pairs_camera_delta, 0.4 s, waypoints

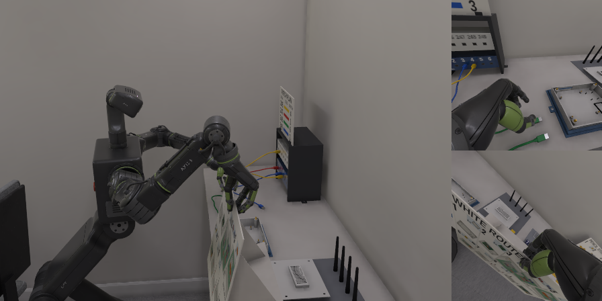R 24 150 1227, -25 93 26, 94 18 27, 0, tips 15 36 124, 21 49 125, 3 48 124, -12 46 120, -28 48 109. L 16 162 1986, 13 94 -31, -98 7 -21, 17, tips 15 -25 124, 15 -70 125, 7 -43 74, -10 -40 66, -22 -39 60. Base. Camera 905, -2 -95 -32

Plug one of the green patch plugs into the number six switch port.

R: position x=+0 y=-1 z=+0 rotation rx=+0.0 ry=+0.0 rz=-0.1 thumb thumb_x=-4 thumb_y=+26 thumb_z=-12 index index_x=-2 index_y=-18 index_z=-8 middle middle_x=+1 middle_y=-4 middle_z=-2 ring ring_x=+1 ring_y=-3 ring_z=-2 little little_x=+0 little_y=+0 little_z=+0 | L: position x=-1 y=+3 z=-10 rotation rx=-0.6 ry=+2.2 rz=-0.2 grip=-1 thumb thumb_x=+0 thumb_y=+0 thumb_z=+0 index index_x=+0 index_y=+0 index_z=+0 middle middle_x=+0 middle_y=+0 middle_z=+0 ring ring_x=+0 ring_y=+0 ring_z=+0 little little_x=+0 little_y=+0 little_z=+0 | base forward=+0 left=+0 turn_left=+0.0
